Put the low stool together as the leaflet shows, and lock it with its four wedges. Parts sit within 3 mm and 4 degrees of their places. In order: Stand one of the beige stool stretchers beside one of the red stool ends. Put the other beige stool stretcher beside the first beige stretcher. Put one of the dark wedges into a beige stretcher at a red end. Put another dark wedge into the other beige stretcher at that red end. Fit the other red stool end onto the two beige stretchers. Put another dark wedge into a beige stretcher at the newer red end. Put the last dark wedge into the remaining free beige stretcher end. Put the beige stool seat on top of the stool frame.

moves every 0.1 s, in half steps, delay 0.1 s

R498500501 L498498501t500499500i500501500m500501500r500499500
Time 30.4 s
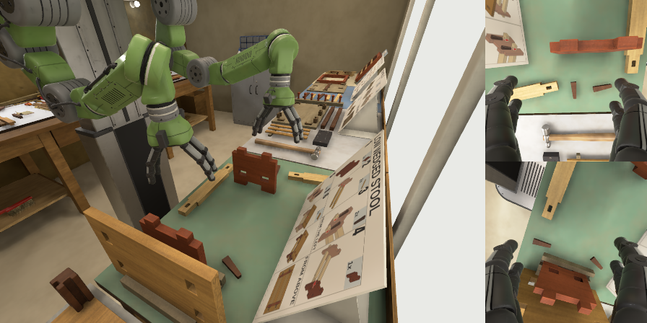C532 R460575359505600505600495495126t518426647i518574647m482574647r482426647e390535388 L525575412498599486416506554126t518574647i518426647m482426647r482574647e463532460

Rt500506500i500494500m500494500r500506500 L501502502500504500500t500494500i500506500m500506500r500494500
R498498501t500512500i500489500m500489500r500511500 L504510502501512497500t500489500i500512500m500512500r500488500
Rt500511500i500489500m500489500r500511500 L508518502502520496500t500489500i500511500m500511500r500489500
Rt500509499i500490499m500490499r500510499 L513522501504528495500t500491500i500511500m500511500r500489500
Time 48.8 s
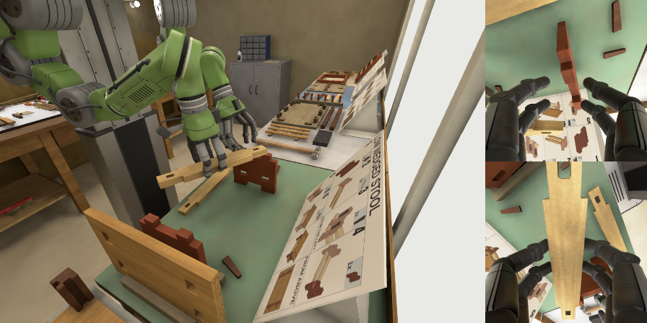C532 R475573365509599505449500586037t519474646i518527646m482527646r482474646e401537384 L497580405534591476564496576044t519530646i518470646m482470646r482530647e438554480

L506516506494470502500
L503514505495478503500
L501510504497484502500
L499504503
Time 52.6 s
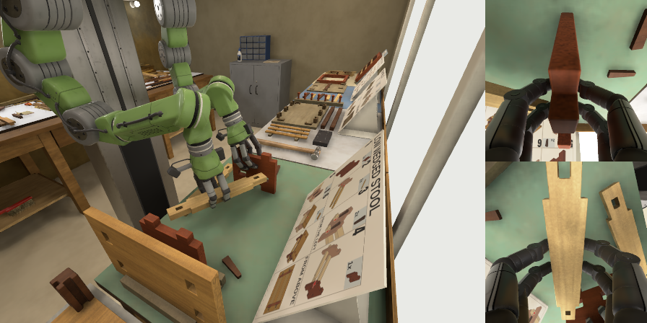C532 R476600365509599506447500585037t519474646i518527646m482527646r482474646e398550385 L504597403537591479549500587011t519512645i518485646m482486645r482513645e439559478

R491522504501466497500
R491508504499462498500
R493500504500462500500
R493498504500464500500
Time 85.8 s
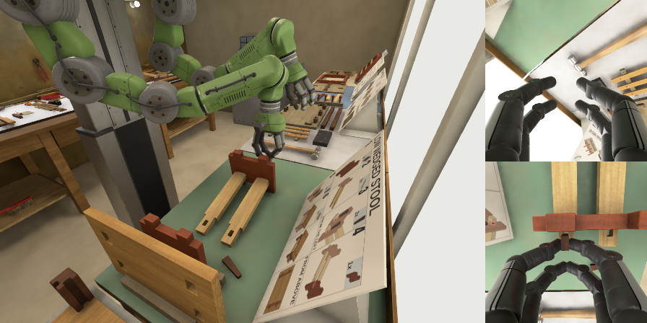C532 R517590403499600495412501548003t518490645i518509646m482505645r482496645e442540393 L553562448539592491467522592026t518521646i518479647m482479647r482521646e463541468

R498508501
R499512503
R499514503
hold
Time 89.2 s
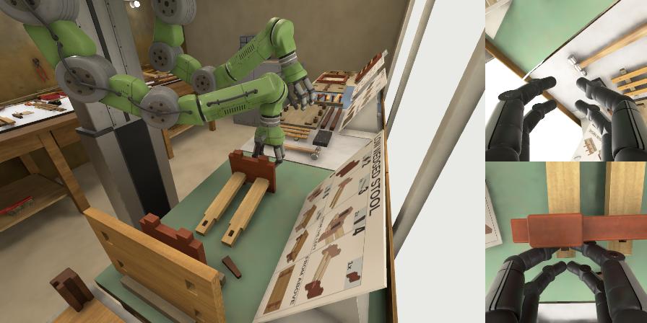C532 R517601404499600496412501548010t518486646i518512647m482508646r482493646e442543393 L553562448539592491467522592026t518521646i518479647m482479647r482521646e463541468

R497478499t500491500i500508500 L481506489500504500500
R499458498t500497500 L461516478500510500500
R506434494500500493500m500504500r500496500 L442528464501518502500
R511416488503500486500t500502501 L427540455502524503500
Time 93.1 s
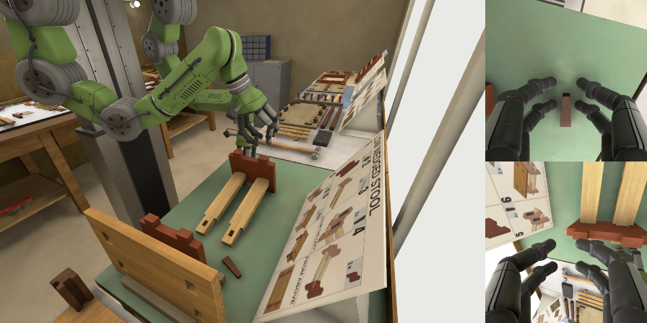C532 R512567390540592502419534548026t518479647i518521647m482521646r482479646e420548386 L499618439500600500530500595026t518521646i518479646m482479646r482521646e433552478

Lt500496500i500505500r500496500
L497502502t500496500i500505500m500505500r500496500
Lt500496500i500505500r500496500
Lt500496500i500505500m500505500r500496500
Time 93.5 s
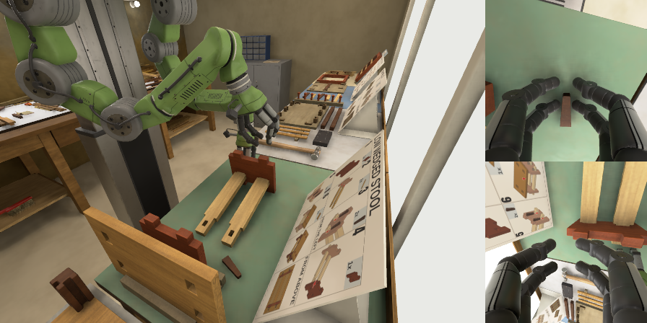C532 R512567390540592502419534548026t518479647i518521647m482521646r482479646e420548386 L499618439500600500530500595015t518515646i518484646m482485646r482516646e433552478

Lt500496500i500505500m500505500r500496500
Lt500496500i500505500m500502500r500499500
Lt500496500i500505500m500499500r500501500
Lt500496500i500505500
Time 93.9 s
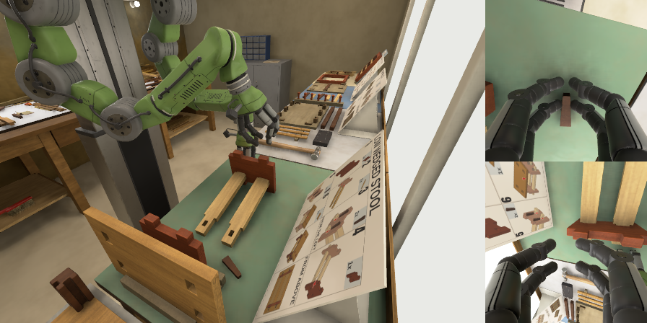C532 R512567390540592502419534548026t518479647i518521647m482521646r482479646e420548386 L499618439500600500530500595004t518510646i518490647m482487647r482514647e433552478

Lt500496500i500505500
Lt501500500i500501500m500502500r500498500
Lt500495497i500509495m500511496r500489496
Lt500488493i500518490m500520491r500480491
Lt500485492i500522487m500524488r500476488
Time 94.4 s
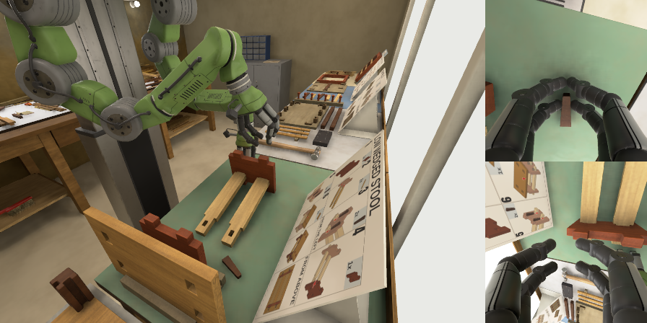C532 R512567390540592502419534548026t518479647i518521647m482521646r482479646e420548386 L499618439500600500530500595000t519507646i518494646m482488646r482514646e433552478

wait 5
Lt500493496i500512494m500515494r500486494
Lt500500499i500502500m500505499r500496499
Lt500501500i500500499m500504499r500497499
hold
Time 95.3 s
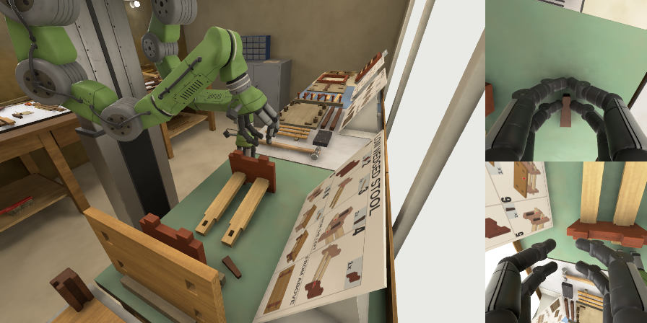C532 R512567390540592502419534548026t518479647i518521647m482521646r482479646e421548386 L499618439500600500530500595000t519508645i518494645m482488646r482514646e433552478

hold
Lt500496498i500505498m500508497r500492497
Lt500490495i500514493m500517492r500483492
Lt500490495i500515493m500518492r500482492
Lt500498499i500504498m500508497r500492497
Lt500501500i500500501m500503499r500496499
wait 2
Lt500497499i500505498m500508498r500492498
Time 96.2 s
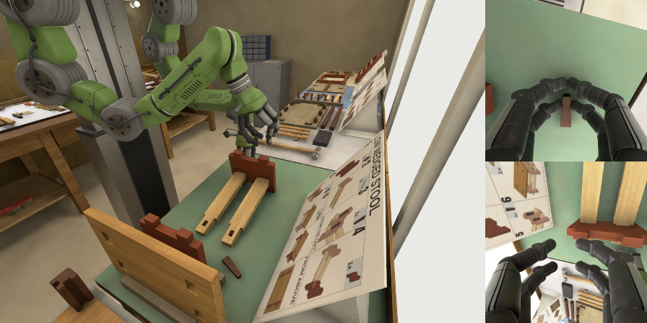C532 R512567390540592502419534548026t518479647i518521647m482521646r482479646e421548386 L499618439500600500530500595000t519508645i518494646m482488646r482514646e433552478

Lt500490496i500513493m500517493r500483493
Lt500485492i500520488m500523488r500476488
Lt500493496i500511494m500515493r500485493
Lt500501500i500500499m500504499r500496499
Lt500502500i500498500m500503499r500497499
Lt500501500
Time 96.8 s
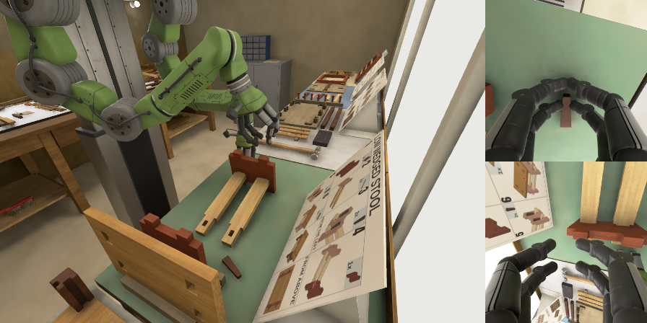C532 R512567390540592502419534548026t518479647i518521647m482521646r482479646e420548386 L499618439500600500530500595000t519508645i518495645m482489646r482513646e433552478

hold
Lt500493497i500509496m500512495r500487495
Lt500487494i500518491m500521490r500479490
Lt500486493i500519489m500523488r500476488
Lt500493497i500510495m500515494r500486494
Lt500501501i500500501m500504499r500496499
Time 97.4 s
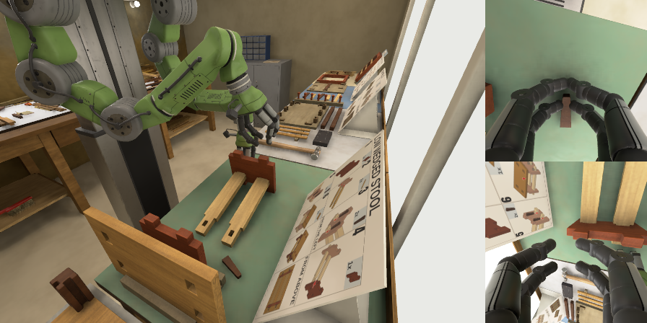C532 R512567390540592502419534548026t518479647i518521647m482521646r482479646e420548386 L499618439500600500530500595000t519506644i518496644m482489645r482512645e433552478

Lt500502501i500498501m500503499r500497499
hold
Lm500504499r500496499
Lt500494497i500509496m500512495r500488495
Lt500487493i500518490m500521490r500479490
L498490501t500486493i500519489m500523488r500476489
L500468500499502496500t500493497i500510495m500515494r500485494
L501454497498504487500t500501501i500499501m500504499r500496499
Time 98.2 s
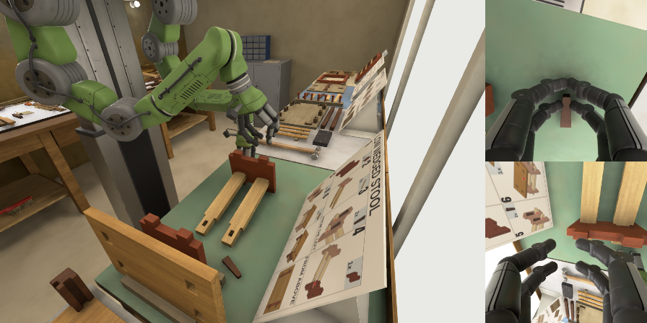C532 R512567390540592502419534548026t518479647i518521647m482521646r482479646e421548386 L499617439500600500530500595000t519506644i518496644m482489645r482512645e432551479

L498454494497508478500t500502500i500498501m500503499r500497499
R499500506501498502500 L498462494497512471500t500501500m500504499
R502502513504498509500 L501470494498514468500
R506504523508496516500 L503476493497514466500t500494497i500509496m500513495r500487495
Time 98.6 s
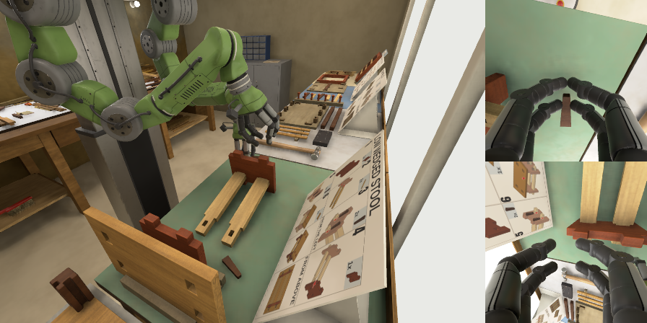C532 R512567391539592502418533547026t518479647i518521647m482521646r482479646e421548386 L500608438515599498535497594000t519509645i518494645m482488646r482514646e427550483

R508504531511494524500 L503478493497514466500t500487494i500518490m500521489r500479490
R510506537513494530500e532478501 L501478494496514464500t500486493i500519489m500524487r500476488e471502550
R511506538514494532500 L501480494496514464500t500493497i500510495m500515493r500485494
R512506540514492532500 L500480493497514466500t500501501i500499501m500504499r500496499
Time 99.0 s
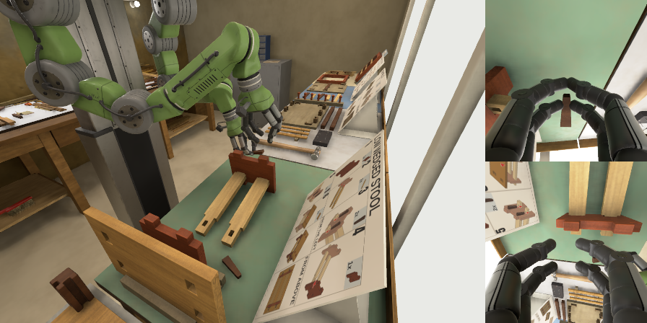C532 R514569398520597512412513546026t518479647i518521647m482521646r482479646e433540387 L501603436541591492544488589000t519506644i518496644m482489646r482513646e419549496

R512502540516492531500 L501478494497516466500t500502501i500498501m500503499r500497499
R508508540516494531500 L501480494497516466500r500496499
R509506539516494531500 L500480493495514467500
R509506539514492532500 L500480493495514467500t500494497i500509496m500513495r500487495
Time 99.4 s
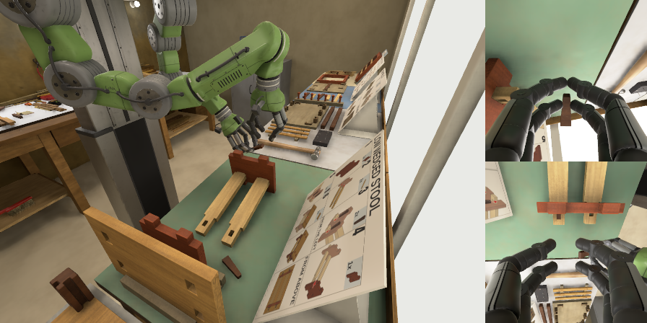C532 R516571407496597523410487541026t518479647i518521647m482521646r482479646e446531389 L503598435561578485549478584000t519509645i518493645m482488646r482514646e418546507

R509506539514492532500e562446507 L501480494495514467500t500487494i500518491m500521490r500478490
R509508539516494531500 L501484494497510473500t500486493i500519489m500523488r500476488
R509508539516494531500 L499488496498508479500t500493497i500510495m500515494r500485494
R508512540514494529500 L499492498498506487500t500501500i500499500m500504498r500496498
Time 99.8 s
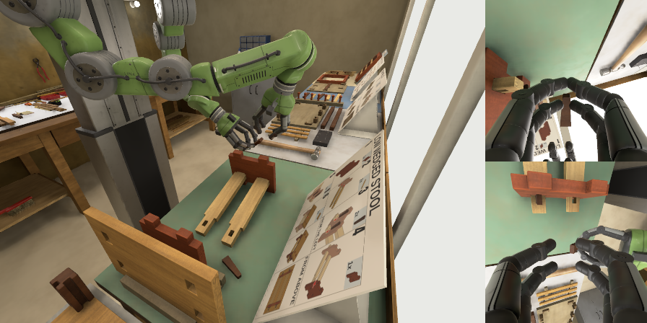C532 R518572415474592531413464534026t518479647i518521647m482521646r482479646e457523390 L504594434573565478551471581000t519506644i518496644m482489646r482512646e419544513

R503516541513494527500 Lt500502501i500498501m500503499r500497499e501510509
R495524539513496523500 L497498499
R484534534507498514500
R477538527504500507500 Lt500494497i500509496m500513495r500487495
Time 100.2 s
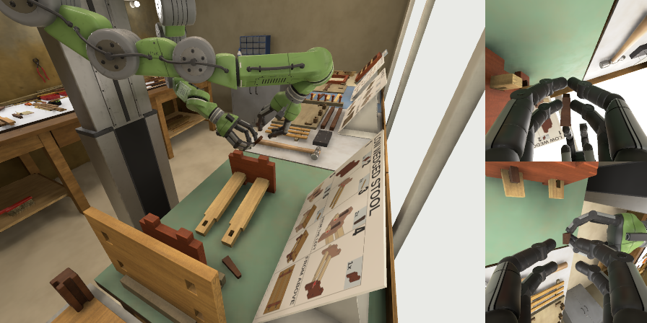C532 R518576425452579538423442525026t518479647i518521647m482521646r482479646e472514394 L504593433576560475551468580000t519509645i518493645m482488646r482514646e420545515

R477534520 Lt500487494i500518491m500521490r500479490
R483522511 Lt500486493i500519489m500524488r500476488
R491510504 Lt500493496i500509495m500515493r500485493
Lt500501500i500499500m500504498r500496498
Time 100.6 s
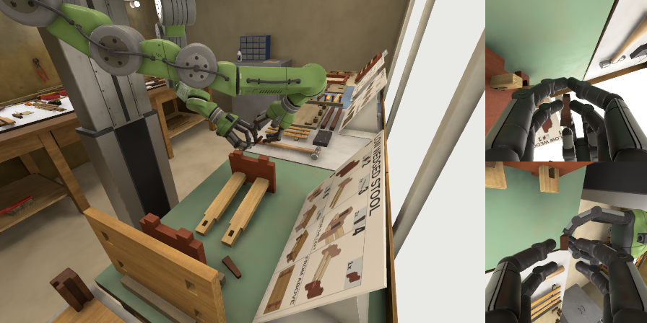C532 R514582429451578539424440525026t518479647i518521647m482521646r482479646e469519395 L504593433576560475551468580000t519506645i518496644m482489646r482513646e419545515

Lt500502500i500498501m500503499r500497499
hold
hold
Lt500493497i500509495m500514494r500486494
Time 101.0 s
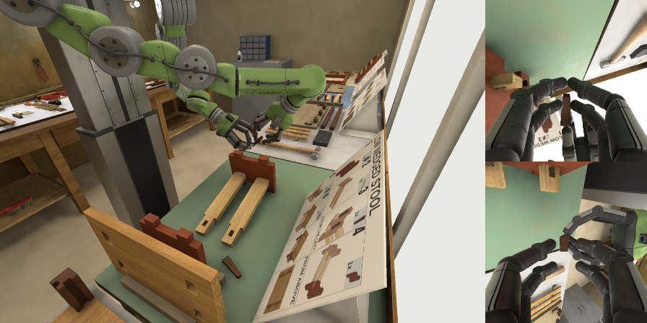C532 R514583429451578539424440525026t518479647i518521647m482521646r482479646e469519395 L504593433576560475551468580000t519509645i518494645m482488646r482514646e419545515

Lt500486494i500518490m500522489r500478490
Lt500486493i500519489m500523488r500476488
Lt500494497i500510496m500514494r500485494
Lt500502501i500500501m500504499r500496499
Lt500502501i500498501m500503499r500497499
hold
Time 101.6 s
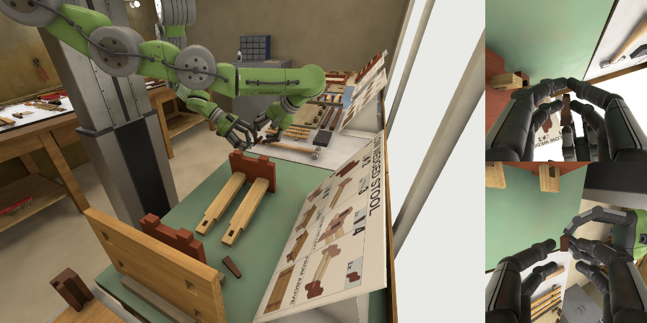C532 R514583429451578539424440525026t518479647i518521647m482521646r482479646e469519395 L504593433576560475551468580000t519508645i518494645m482488646r482513646e419545515

Li500500499m500505498r500495498
Lt500493497i500511495m500515494r500486494
Lt500486493i500519490m500523489r500477489
Lm500523488
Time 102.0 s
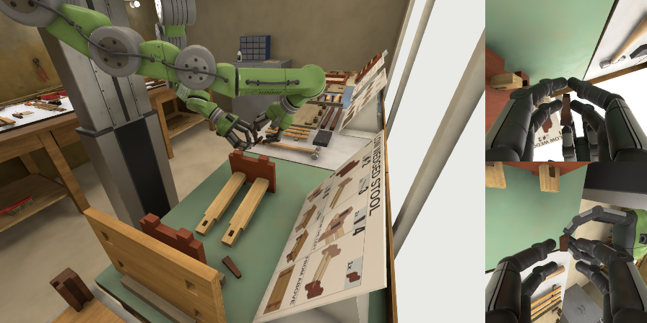C532 R514583429451578539424440525026t518479647i518521647m482521646r482479646e469519395 L504593433576560475551468580000t519508645i518495644m482488646r482513646e419545515

Lt500495498i500507497m500512495r500487495
Lt500502501i500498501m500503499r500497499
Lt500502500i500498501
hold
Lt500499499i500502499m500506497r500494498
Lt500492496i500511494m500515493r500485493
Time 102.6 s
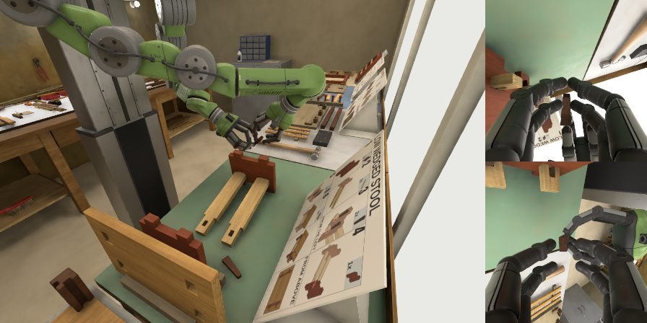C532 R514583429451578539424440525026t518479647i518521647m482521646r482479646e469519395 L504593433576560475551468580000t519509645i518494645m482488646r482514646e419545515

Lt500486493i500519489m500523488r500476488
Lt500489495i500515492m500520490r500479490
Lt500497499i500505498m500510496r500489496
Lt500502501i500498501m500503499r500497499
Li500497501
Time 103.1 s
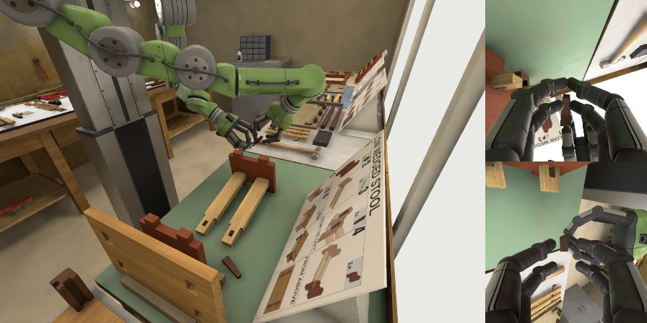C532 R514583429451578539424440525026t518479647i518521647m482521646r482479646e469519395 L504593433576560475551468580000t519507644i518496644m482489646r482513646e419545515

Lt500501500i500498501
R497498499501498502500t500506500i500495500m500496501r500504501 Lt500498499i500503499m500508497r500492497
R499500498503496505500 Lt500491496i500513494m500517493r500483493
R501500497503496505500t500506500i500495500m500496500r500505500 Lt500486493i500520489m500524488r500476488
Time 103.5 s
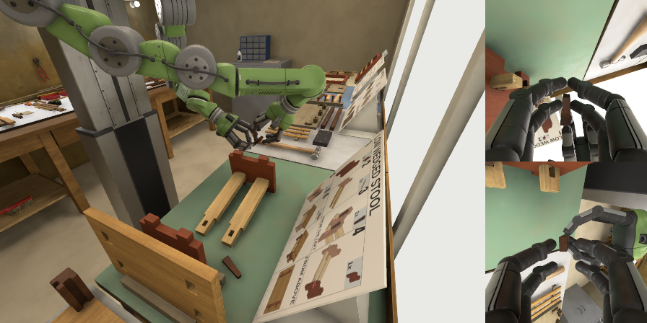C532 R514583429450577539424439523020t518483647i518519647m482519647r482481647e471517395 L504593433576560475551468580000t519508644i518494644m482488646r482513646e419545515

R499498498503498505500t500506500i500495500m500494500r500506500e529446500 Lt500490495i500514492m500519490r500480491
R496496498502500503500t500506500i500495500m500494500r500506500e524446501 Lt500498499i500504499m500509497r500490497
R496496498501500502500t500506500i500495500m500495500r500506500 Lt500502501i500497501m500503499r500497499
Rt500501500i500495500m500494500r500506500 Lt500502501
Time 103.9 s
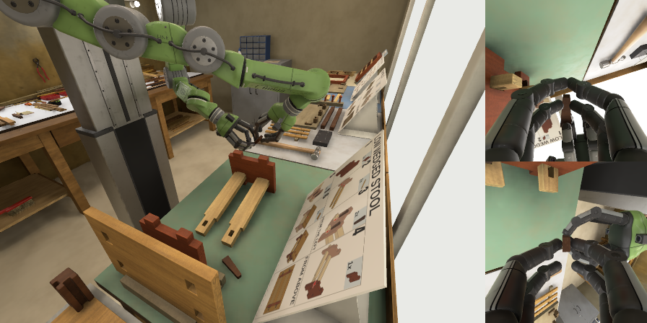C532 R514583429447574540426436521008t518489647i518513647m482513647r482487647e476508395 L504593433576560475551468580000t519507644i518495644m482489646r482513646e420545515

Ri500499499m500494499r500506499
Rt500500499m500494500r500506500 Lt500494497i500508496m500513495r500487495
Rt500504499i500496499m500498499r500502499 Lt500487494i500518491m500521490r500479490
Rt500515493i500479491m500483491r500518490 Lt500486493i500519490m500523488r500476488
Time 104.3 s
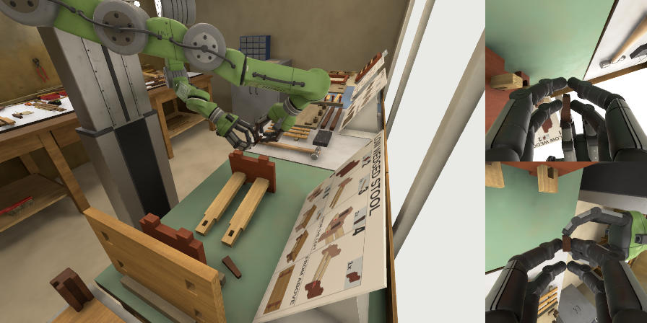C532 R514583429447575540426436521008t518489647i518513647m482508647r482493647e476508395 L504593433576560475551468580000t519508645i518494644m482488646r482513646e419545515

Rt500526485i500464478m500468478r500533477 Lt500494497i500509496m500515493r500485494
Rt500533478i500455467m500460468r500540467 Lt500502501i500499501m500504499r500496499
Rm500461469r500539468 Lt500503501i500498501m500503499r500497499
Rt500531480r500539469 Li500498501
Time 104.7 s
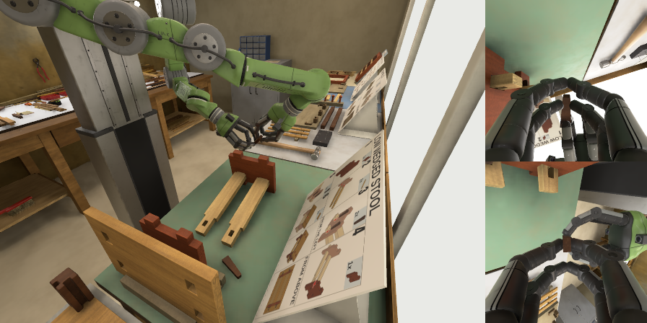C532 R514583429447575540426436521003t518492646i518511646m482505645r482496645e476509395 L504593433576560475551468580000t519507645i518495644m482489646r482513646e419545515

Lt500498499i500503499m500508497r500492497
Lt500490495i500513493m500517492r500483492
Lt500485493i500519489m500524488r500476488
Lt500490495i500513493m500519491r500481492
Lt500498499i500503499m500508497r500492497
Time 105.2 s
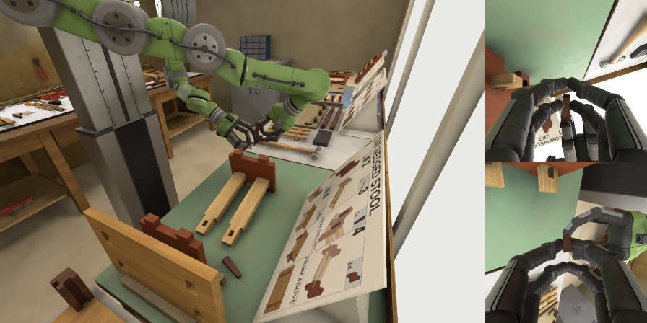C532 R514583429447575540426436521003t518492646i518511646m482505645r482496645e476509395 L504593433576560475551468580000t519506644i518496644m482489646r482512646e419545515

Lt500503501i500497501m500503499r500497499
hold
hold
Lt500496498i500506498m500510496r500490496
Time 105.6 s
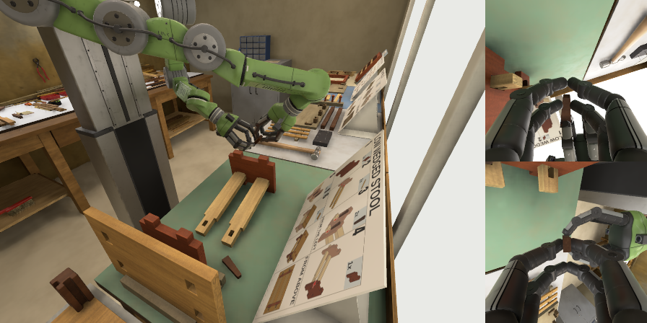C532 R514583429447575540426436521003t518492646i518511646m482505645r482496645e476509395 L504593433576560475551468580000t519509645i518493645m482488646r482514646e419545515

Lt500489495i500515493m500519491r500481492
Lt500486493i500519490m500523488r500476489
Lt500489494i500516491m500521489r500479490
Lt500496498i500506497m500511495r500489495
Lt500502501i500497501m500503499r500497499
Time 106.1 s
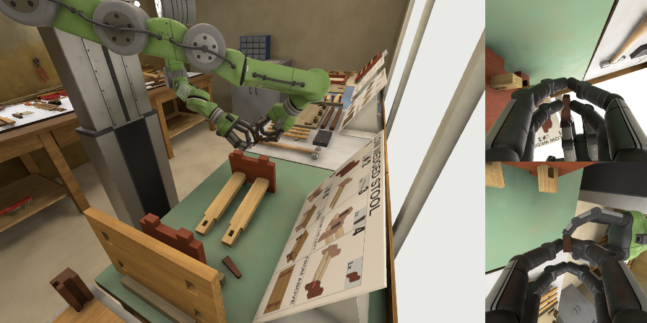C532 R514583429447575540426436521003t518492646i518511646m482505645r482496645e476509395 L504593433576560475551468580000t519507644i518496644m482489646r482512646e419545515

Lt500502501
Li500498501
Lt500495498i500506497m500511496r500489496
Lt500489495i500516492m500519491r500481492
Lt500486493i500519490m500524488r500476489
Lt500492497i500512495m500517493r500484493
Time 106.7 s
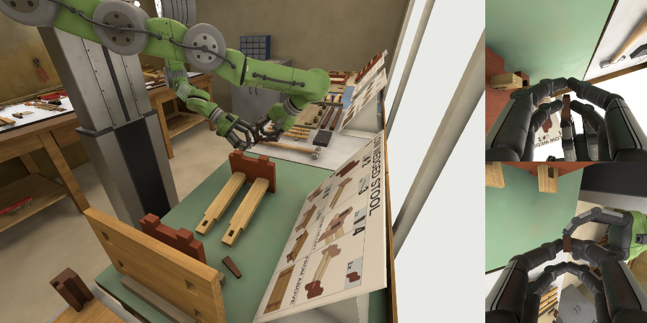C532 R514583429447575540426436521003t518492646i518511646m482505645r482496645e476509395 L504593433576560475551468580000t519506644i518496644m482489646r482512646e419545515

Lt499500500i500501500m500506498r500494498
Lt500502501i500498501m500503499r500497499
Lt500502500
hold
Lt500495498i500507497m500511496r500489496
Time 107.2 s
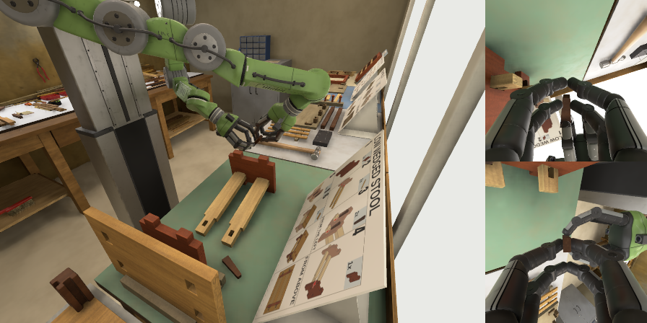C532 R514583429447575540426436521003t518492646i518511646m482505645r482496645e476509395 L504593433576560475551468580000t518509645i518494645m482488646r482513646e419545515

Lt500488495i500516492m500520491r500481491
Lt500486493i500519489m500524487r500476488
Lt500492496i500512494m500516492r500483493
Lt500499500i500501500m500506498r500494498
Lt500502501i500498501m500503499r500497499
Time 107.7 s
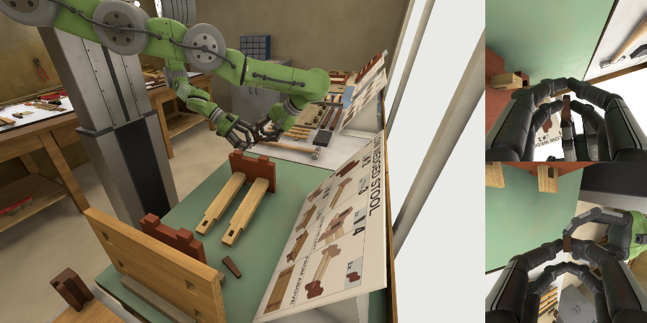C532 R514583429447575540426436521003t518492646i518511646m482505645r482496645e476509395 L504593433576560475551468580000t518507644i518496644m482489646r482513646e419545515

hold
Lr500496499
Lt500496498i500506497m500511496r500489496
Lt500494497i500509496m500513495r500487495
Lt500500499i500501499m500506497r500493497
Lt500511501i500488502m500496500r500503500
Lt500515502i500482503m500491501r500508501
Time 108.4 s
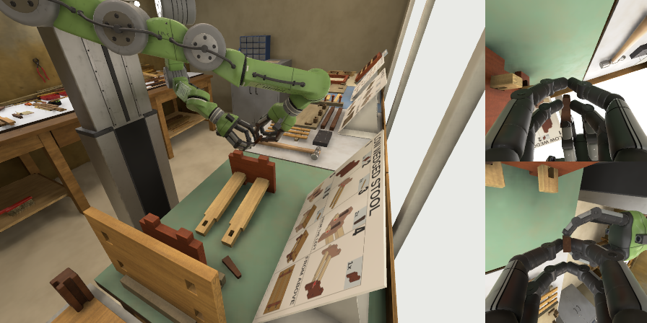C532 R514583429447575540426436521003t518492646i518511646m482505645r482496645e476509395 L504593433576560475551468580002t518511645i518493644m482488646r482514646e419545515

Lm500490501r500508501
Lm500493500
Lt500501500i500497500m500497500r500502500
hold
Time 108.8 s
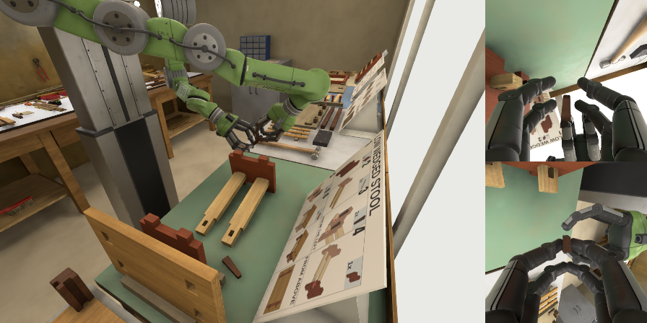C532 R514583429447575540426436521003t518492646i518511646m482505645r482496645e476509395 L504593433576560475551468580029t518522646i518478647m482479647r482521647e419545515

L493494500e504504507
L479482504i500501500e518500524
L467464505
R496496501 L466438499502500503500t500499500
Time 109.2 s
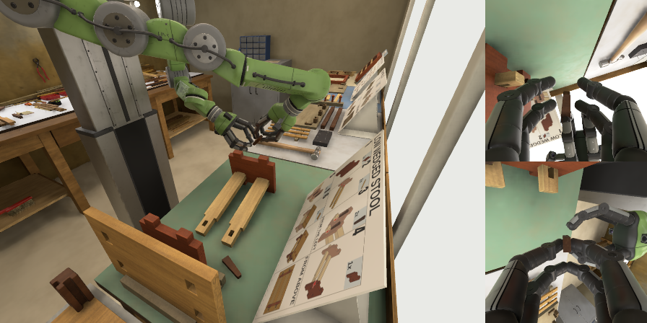C532 R514583429447575540426436521003t518492646i518511646m482505645r482496645e476509395 L501591434576560475551468580028t518522646i518478647m482479647r482521647e421545518

L471416488504500509500i500501500
L477402479505498511500
L481396474506498513500
L485396474504500514500
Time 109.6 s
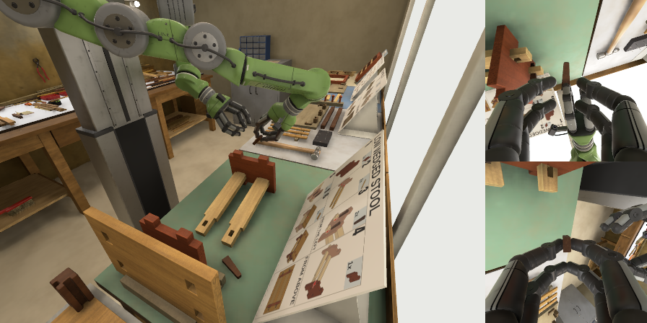C532 R514582429447575540426436521003t518492646i518511646m482505645r482496645e476508395 L496573432572565477553470579026t518521646i518479647m482479647r482521647e429543520

L492396477506500516500
L506396484506498516500
L527402489507498517500
L554416498508500519500
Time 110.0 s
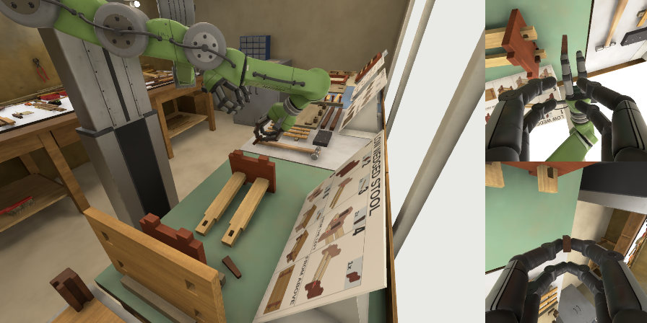C532 R514582429446574540426436521003t518492646i518511646m482505645r482496645e476508395 L496552428564574480556473578026t518521646i518479647m482479647r482521647e431543506

L575436508508500519500
L589458518506500516500
R501498497499500498500 L598476524504500514500
R503492491495500496500e487514499 L601488529503500512500e585510419
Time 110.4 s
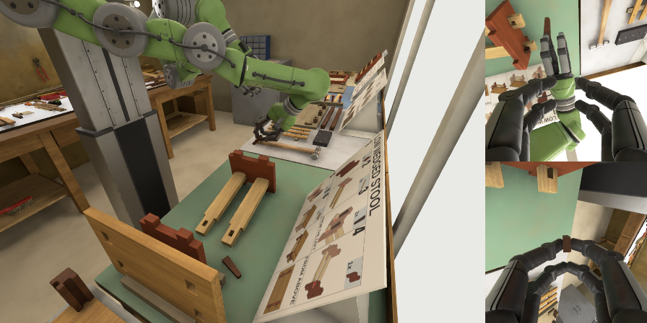C532 R514582429447575540426436521003t518492646i518511646m482505645r482496645e476508395 L513540430553583484559477577026t518521646i518479647m482479647r482521647e433538482

R502488484490502492500 L596494529505500511500
R489492483487502487500 L590496527506500508500
R474496483482502483500e432562499 L579498524506498508500
R466498484478504481500 L576496524503498508500
